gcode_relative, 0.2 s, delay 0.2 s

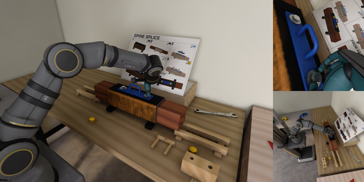R 597 -78 953, -1 -2 -100, 82 57 -2, 14, tips 14 20 91, 14 57 92, 6 37 56. Base. Camera 17 -418 1348, 72 50 -48, 57 -82 -2

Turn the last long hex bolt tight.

G91 G1 X0.2 Y0.5 Z-0.3 A0.1 B-0.2 C2.5 S13.9
